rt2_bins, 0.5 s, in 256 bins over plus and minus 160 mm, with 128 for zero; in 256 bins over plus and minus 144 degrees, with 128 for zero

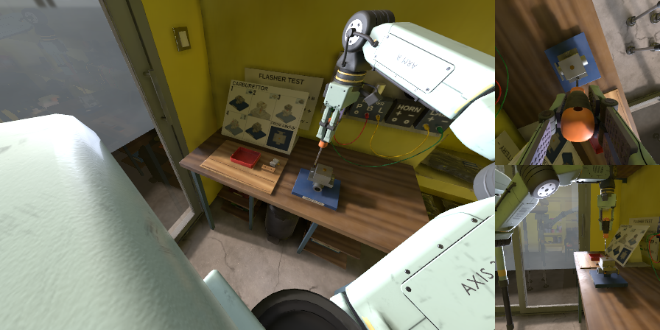R 715 176 1067, 0 -2 -100, -99 14 0, 31. Base. Camera 216 57 1351, 52 50 -69, 69 -73 0

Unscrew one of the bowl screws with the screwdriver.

0 128 127 115 128 128 127 209 128 128 128
